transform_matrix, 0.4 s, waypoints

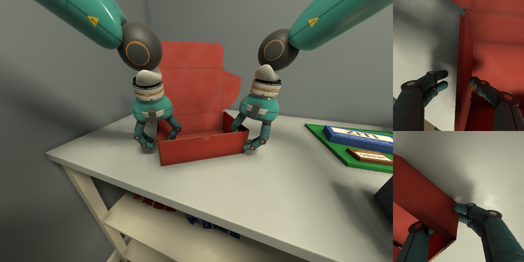R 522 -144 852, 6 8 -100, -54 -83 -10, 4, tips 0 -19 147, 12 0 137, -12 3 144. L 527 109 862, 28 5 -96, 24 -97 1, 41, tips 0 30 145, 12 -27 146, -12 -27 146. Base. Head 0 28. Camera 199 0 1067, 88 0 -47, 0 -100 0
right matrix: 0.838 -0.542 0.061 0.522 -0.545 -0.835 0.076 -0.144 0.009 -0.097 -0.995 0.852; gripper: 0.004; thumb: 0.000 -0.019 0.147; index: 0.012 0.000 0.137; middle: -0.012 0.003 0.144
left matrix: 0.931 0.238 0.276 0.527 0.233 -0.971 0.053 0.109 0.281 0.015 -0.960 0.862; gripper: 0.041; thumb: 0.000 0.030 0.145; index: 0.012 -0.027 0.146; middle: -0.012 -0.027 0.146
base: 0.000 0.000 0.000
head: 0.002 0.488

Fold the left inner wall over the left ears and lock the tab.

right matrix: 0.836 -0.546 0.055 0.521 -0.548 -0.833 0.071 -0.146 0.007 -0.090 -0.996 0.848; gripper: 0.000; thumb: 0.000 -0.011 0.145; index: 0.012 -0.008 0.133; middle: -0.012 0.002 0.143
left matrix: 0.927 0.243 0.286 0.528 0.258 -0.966 -0.014 0.105 0.273 0.087 -0.958 0.864; gripper: 0.044; thumb: 0.000 0.032 0.145; index: 0.012 -0.029 0.146; middle: -0.012 -0.029 0.146
